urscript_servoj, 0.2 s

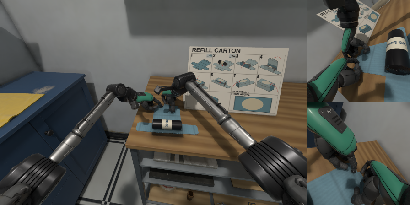R joints 72 3 -44 53 36 -68 6, 691 -2 -1, -5 -3 -100, 89 45 -6, 27, tips 16 19 106, 16 78 108, 6 44 74, -10 40 66, -22 39 60. L joints 55 21 -31 75 58 -63 -28, 660 87 -3, 13 -14 -98, -65 74 -19, 0, tips 33 -78 95, 29 -110 122, 6 -41 64, -10 -38 59, -22 -37 55. Torso joints 188. Base. Camera 176 10 427, 79 9 -61, 10 -99 -2
servoj([1.2588, 0.0520, -0.7750, 0.9305, 0.6326, -1.1894, 0.1049]) # right
rq_move(183) # right
set_thumb([0.016, 0.019, 0.106]) # right
set_index([0.016, 0.078, 0.108]) # right
set_middle([0.006, 0.044, 0.074]) # right
set_ring([-0.010, 0.040, 0.066]) # right
set_little([-0.022, 0.039, 0.060]) # right
servoj([0.9658, 0.3654, -0.5429, 1.3140, 1.0177, -1.0990, -0.4871]) # left
rq_move(255) # left
set_thumb([0.033, -0.078, 0.095]) # left
set_index([0.029, -0.110, 0.122]) # left
set_middle([0.006, -0.041, 0.064]) # left
set_ring([-0.010, -0.038, 0.059]) # left
set_little([-0.022, -0.037, 0.055]) # left
set_torso([0.188])
set_base([0.000, 0.000, 0.0000])

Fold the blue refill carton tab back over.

servoj([1.2610, 0.0487, -0.7753, 0.9240, 0.6361, -1.1920, 0.1004]) # right
rq_move(189) # right
set_thumb([0.016, 0.018, 0.106]) # right
set_index([0.017, 0.072, 0.106]) # right
set_ring([-0.010, 0.040, 0.067]) # right
set_little([-0.021, 0.039, 0.060]) # right
servoj([0.9777, 0.3584, -0.5627, 1.2876, 0.9992, -1.1175, -0.4841]) # left
set_thumb([0.033, -0.079, 0.094]) # left
set_index([0.028, -0.096, 0.126]) # left
set_middle([0.006, -0.040, 0.064]) # left
set_base([0.000, 0.000, 0.0004])
